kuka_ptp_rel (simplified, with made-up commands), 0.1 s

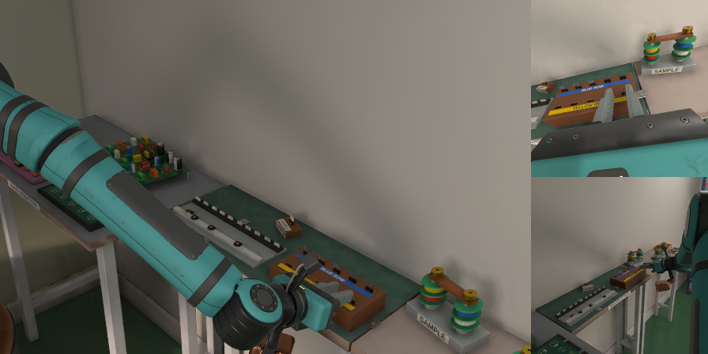R joints 18 34 90 87 60 60, 1016 -109 71, 63 71 -32, 75 -67 0, 22. Base. Camera 959 -1019 764, -7 88 -46, 100 8 1

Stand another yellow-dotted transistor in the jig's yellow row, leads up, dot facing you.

PTP_REL {A1 -1.00, A2 -1.47, A3 0.82, A4 -4.38, A5 -2.08, A6 3.28}
